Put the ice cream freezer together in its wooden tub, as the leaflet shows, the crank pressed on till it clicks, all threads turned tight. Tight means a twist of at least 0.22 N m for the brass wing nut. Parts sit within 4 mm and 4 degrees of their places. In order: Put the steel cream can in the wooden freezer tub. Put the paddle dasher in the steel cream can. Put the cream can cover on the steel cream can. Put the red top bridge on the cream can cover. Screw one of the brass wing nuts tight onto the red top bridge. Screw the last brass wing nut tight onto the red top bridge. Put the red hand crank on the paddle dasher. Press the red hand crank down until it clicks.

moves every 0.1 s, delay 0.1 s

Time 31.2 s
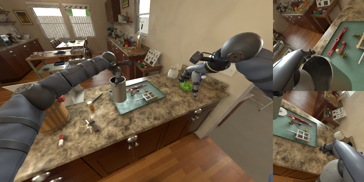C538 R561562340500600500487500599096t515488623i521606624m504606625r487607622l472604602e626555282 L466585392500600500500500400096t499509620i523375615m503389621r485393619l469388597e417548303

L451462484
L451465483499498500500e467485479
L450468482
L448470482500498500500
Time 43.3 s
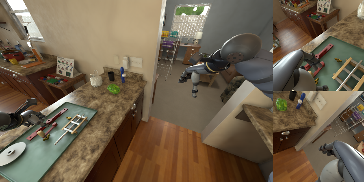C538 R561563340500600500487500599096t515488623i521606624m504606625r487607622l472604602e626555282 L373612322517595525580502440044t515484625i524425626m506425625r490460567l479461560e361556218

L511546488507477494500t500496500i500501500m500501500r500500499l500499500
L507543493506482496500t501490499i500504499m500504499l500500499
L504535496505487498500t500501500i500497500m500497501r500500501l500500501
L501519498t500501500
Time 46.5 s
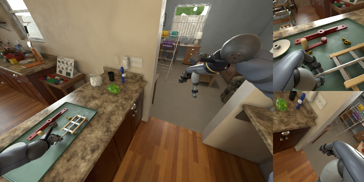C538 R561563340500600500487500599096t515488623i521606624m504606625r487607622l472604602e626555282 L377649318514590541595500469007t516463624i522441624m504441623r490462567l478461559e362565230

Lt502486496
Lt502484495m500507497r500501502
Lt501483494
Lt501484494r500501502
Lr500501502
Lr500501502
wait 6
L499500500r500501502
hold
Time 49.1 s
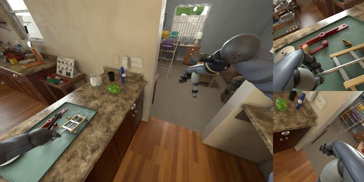C538 R561563340500600500487500599096t515488623i521606624m504606625r487607622l472604602e626555282 L377642320508596526595500470004t515461624i521441624m504441623r490467576l479461559e362565234

L509452526473500508500
L511453533472500509500
L513455539472501509500
L513460544473503509500
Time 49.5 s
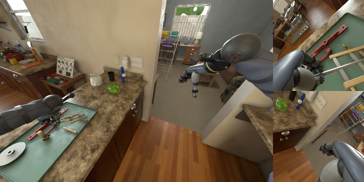C538 R561563340500600500487500599096t515488623i521606624m504606625r487607622l472604602e626555282 L380619331495598483595500470004t515461624i521441624m504442623r490467576l479461559e367562256

L513467546473506510500e548479569
L512473549474511511500e558476565
L512475551476516512500e563482557
L516480549479522513500e561492545
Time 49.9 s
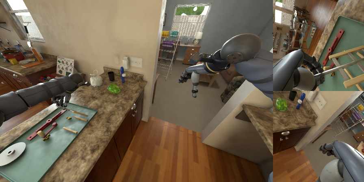C538 R561563340500600500487500599096t515488623i521606624m504606625r487607622l472604602e626555282 L384606350477582448591499458004t515461624i521441624m504442623r490467576l479461559e388555286

L520483543481526514500e554495532
L521484533485528513500
L520482523490527511500
L512479512495518507500r501501502
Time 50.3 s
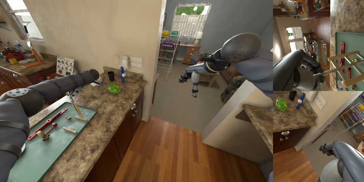C538 R561563340500600500487500599096t515488623i521606624m504606625r487607622l472604602e626555282 L391597366443560444570499428003t516460624i521441624m504443622r490467576l479461559e410551300

L503474503
L494468494500503500500
L489463486501505500500r500501502
L479463474501509500500r500501502e457472470
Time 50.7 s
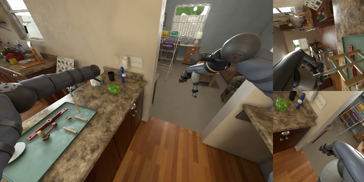C538 R561563340500600500487500599096t515488623i521606624m504606625r487607622l472604602e626555282 L392585367434556451560499420004t516460624i522441624m504442623r491468578l479461559e408545299

L470466463500511500500r500501502e448473458
L465471457500511500500
L463475455500511500500
L463478455499510500500r500500503
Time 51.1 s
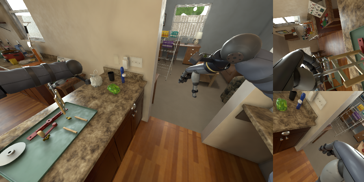C538 R561563340500600500487500599096t515488623i521606624m504606625r487607622l472604602e626555282 L379571352426556463545501411004t516460624i522441624m504442623r491469580l479461559e388535283

L463480456499508500500
L463481455499506500500
L463482455500505500500r500500502
L462483455r499500502e478513443
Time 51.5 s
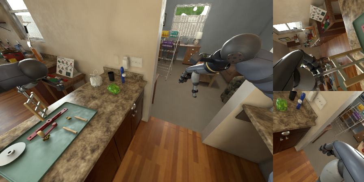C538 R561563340500600500487500599096t515488623i521606624m504606625r487607622l472604602e626555282 L363563333422556472534500406004t516460624i522441624m504442623r491470582l479461559e370536257

L461484455
L462485456499498500500
L462485456499496500500
L462485456500493500500
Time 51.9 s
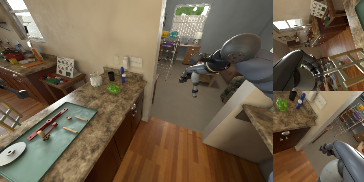C538 R561563340500600500487500599096t515488623i521606624m504606625r487607622l472604602e626555282 L346556313422556472534500406004t516460624i522441624m504442623r490470583l479461559e363544234

L461486456500490500500
L461487457500488500500
L461487457500486500500
L461487457500485501500
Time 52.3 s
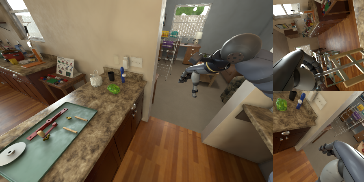C538 R561563340500600500487500599096t515488623i521606624m504606625r487607622l472604602e626555282 L329551294428557461548500412004t516460624i522441624m504442623r490470583l479461559e361552221

L461487457500484501500
L460488457500482501500
L460488457499481500500
L460488458499482500500
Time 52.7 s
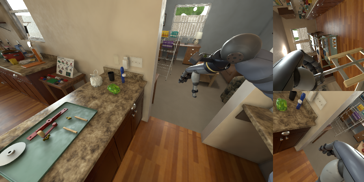C538 R561563340500600500487500599096t515488623i521606624m504606625r487607622l472604602e626555282 L312546274440557444568500427004t516460624i522441624m504442623r490470583l479461559e362556216

L462489459500483501500
L467491464500485501500
L474492471499488501500
L485494485
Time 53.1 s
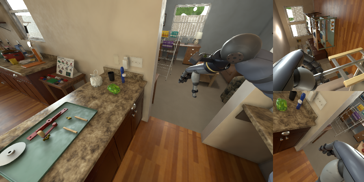C538 R561563340500600500487500599096t515488623i521606624m504606625r487607622l472604602e626555282 L297542256456557431584499446004t516460624i522441624m504442623r490470583l479461559e362556215

hold
L501498502500500501500
hold
B499500501
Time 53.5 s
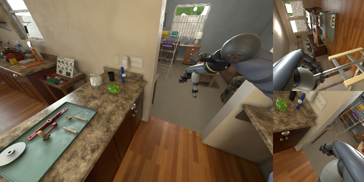C538 R561563340500600500487500599096t515488623i521606624m504606625r487607622l472604602e626555282 L294541254458556429586500449004t516460624i522441624m504442623r490470583l479461559e362556215

B491500507
B478500519
Lr501500499 B463499528
L500499489r501500498 B451499532
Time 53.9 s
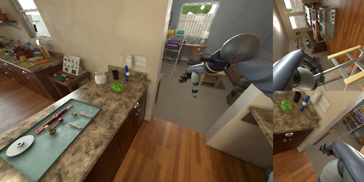C538 R561564339500600499487501599096t515488623i521606624m504606625r487607622l472604602e627555280 L294541254458556429586500449004t516460624i522441624m504442623r490470584l479461559e361555217

R500496492 L501498489r501499497 B445499538
Lr500499499 B445499540
B449500539
Lr500500502 B458500532
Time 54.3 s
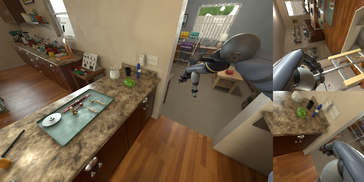C537 R561562340500600501487499599096t515488623i521606624m504606625r487607622l472604602e627555285 L294541254458557429586500449004t516460624i522441624m504442623r491469581l479461559e362556222

B472501522
R501502503 L501499505 B488501509
L501499508
R502503507
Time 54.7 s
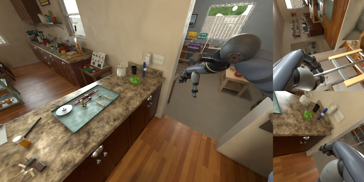C537 R561562340500600501487499599096t515488623i521606624m504606625r487607622l472604602e626555285 L294541254457557430586500448004t516460624i522441624m504442623r491470582l479461559e362556217

hold
hold
R500498495 Lr499500501
hold
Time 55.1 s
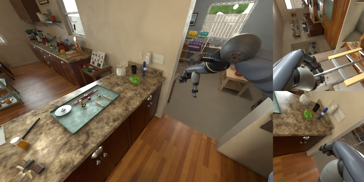C538 R561563340500600500487500599096t515488623i521606624m504606625r487607622l472604602e626555282 L294541254457556429586500449004t516460624i522441624m504442623r491470582l479461559e362555216

hold
L502499503
hold
L500500499 B500500500
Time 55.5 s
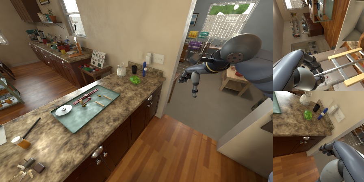C538 R561563340500600500487500599096t515488623i521606624m504606625r487607622l472604602e626555282 L294541254457556429586500448004t516460624i522441624m504442623r490470582l479461559e362555215

L498506497
L497513498500501500500
L498511500
hold
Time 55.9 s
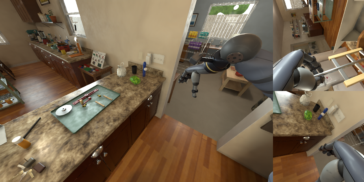C538 R561563340500600500487500599096t515488623i521606624m504606625r487607622l472604602e626555282 L293544254457556429585500448004t516460624i522441624m504442623r490470582l479461559e362557214

hold
hold
hold
hold
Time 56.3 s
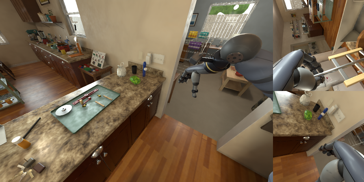C538 R561563340500600500487500599096t515488623i521606624m504606625r487607622l472604602e626555282 L293545254457556429585500448004t516460624i522441624m504442623r490470582l479461559e362557214

L500502500501500499500
L501505500
L502508500500500499500
L502509500
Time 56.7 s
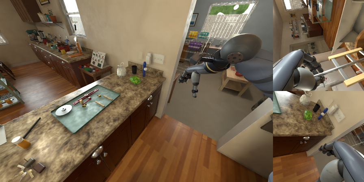C538 R561563340500600500487500599096t515488623i521606624m504606625r487607622l472604602e626555282 L293547254457557430585499448004t516460624i522441624m504442623r490470582l479461559e362557213

L502509500500500498500
L502509500
L501508499500500499500
L501506499500500499500
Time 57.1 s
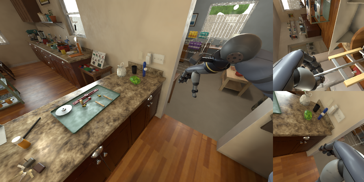C538 R561563340500600500487500599096t515488623i521606624m504606625r487607622l472604602e626555282 L294551254459558430585497448004t516460624i522441624m504442623r490470582l479461559e362559212

L501503500
hold
hold
hold
hold
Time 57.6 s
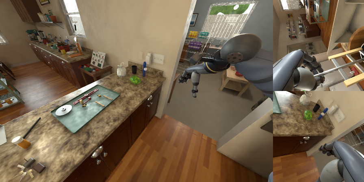C538 R561563340500600500487500599096t515488623i521606624m504606625r487607622l472604602e626555282 L294553254459558430585497448004t516460624i522441624m504442623r490470582l479461559e362559211

hold
L501499500
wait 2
L501503499
L501507498
L500509498
L500508499
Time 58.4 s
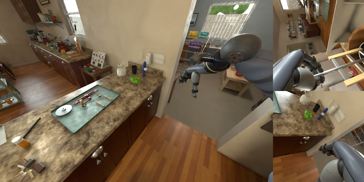C538 R561563340500600500487500599096t515488623i521606624m504606625r487607622l472604602e626555282 L294555253459558430585497448004t516460624i522441624m504442623r490470582l479461559e363560210

L501509500
L501513500
L500522500
L500530500
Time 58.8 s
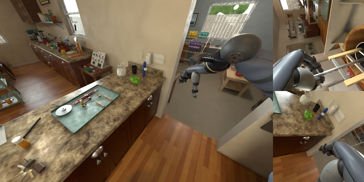C538 R561563340500600500487500599096t515488623i521606624m504606625r487607622l472604602e626555282 L294560253459558430585497448004t516460624i522441624m504442623r490470582l479461559e363561208

L500533500e503511492
L501534500e503509492
L501534500e503506491
L501531499e503504491
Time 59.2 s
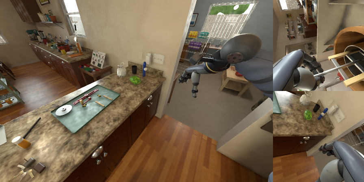C538 R561563340500600500487500599096t515488623i521606624m504606625r487607622l472604602e626555282 L294575253459558430585497448004t516460624i522441624m504442623r490470582l479461559e365565204

L501519499e501503497
hold
hold
hold
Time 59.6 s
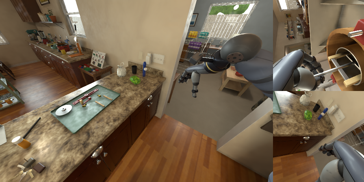C538 R561563340500600500487500599096t515488623i521606624m504606625r487607622l472604602e626555282 L294582253459558430585497448004t516460624i522441624m504442623r490470582l479461559e365566202

L500499500
L500501500
L500508499
L499515499
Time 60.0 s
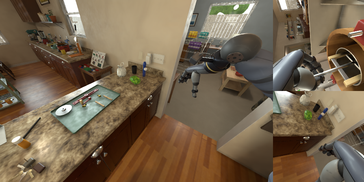C538 R561563340500600500487500599096t515488623i521606624m504606625r487607622l472604602e626555282 L294583253459558430585497448004t516460624i522441624m504442623r490470582l479461559e365566202

L499518499
L500517500
L501514500
L501511500
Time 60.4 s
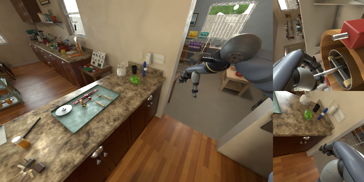C538 R561563340500600500487500599096t515488623i521606624m504606625r487607622l472604602e626555282 L294590253459558430585496448004t516460624i522441624m504442623r490470582l479461559e366566201

L501509500
L501509500
L500508500
L500506500
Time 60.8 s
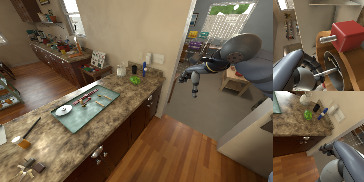C538 R561563340500600500487500599096t515488623i521606624m504606625r487607622l472604602e626555282 L294595253459558430585496448004t516460624i522441624m504442623r490470582l479461559e366566201

L501503500
L501501500
hold
hold
Lt500489496i499505498m500505498
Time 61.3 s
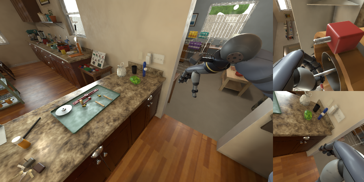C538 R561563340500600500487500599096t515488623i521606624m504606625r487607622l472604602e626555282 L294597253459558430585497448004t516460624i522441624m504442623r490470582l479461559e366566201

L500499500500501499500t500496499i500502499m500502499
L500498500500500500500t500501500i500499500m500499500
L501497499t500502500i500498500m500498500
L501490500t500503500i500497500m500497500
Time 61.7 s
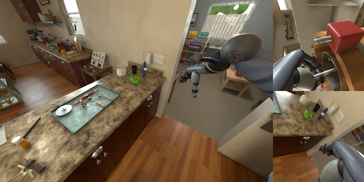C538 R561563340500600500487500599096t515488623i521606624m504606625r487607622l472604602e626555282 L293596253459558430585496448006t516462624i522440624m504441623r490470583l479461559e366566201

L501482500t500504500i500496500m500496500
L500474500t499512500i501491501m501490501r500497493e499502504
L502470500t499511500i501493501m502493501r500494487
L510468504502504499500t499509500i502496501m502495501r500493487
